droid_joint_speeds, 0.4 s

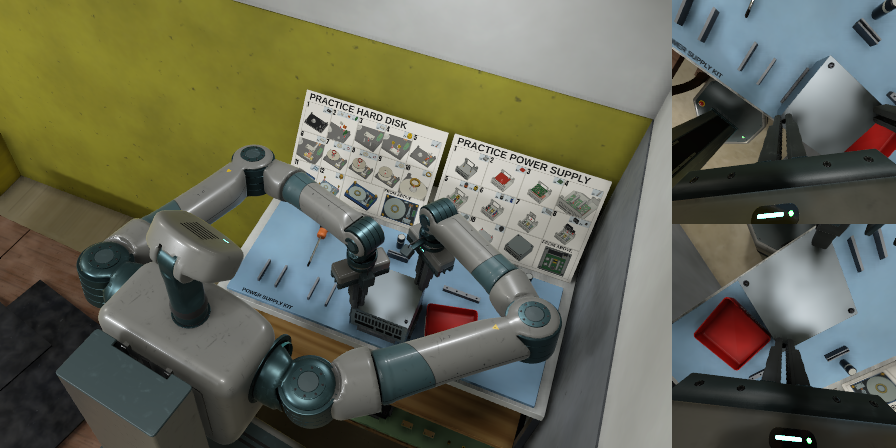R joints 98 48 -102 109 94 -83 -90, 574 -261 110, -1 1 -100, 50 87 0, 8. L joints 84 -3 -85 103 85 -96 160, 440 -149 110, 0 0 -100, 81 -59 0, 8. Torso joints 659. Base. Camera -365 -507 1496, 55 29 -78, 51 -86 4

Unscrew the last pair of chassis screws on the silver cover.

[0.00, 0.00, 0.00, 0.01, -0.03, 0.00, 1.31, 0.82, 0.02, 0.00, -0.03, 0.01, 0.02, 0.03, -1.25, 0.85, 0.000, 0.000, 0.000, 0.000]
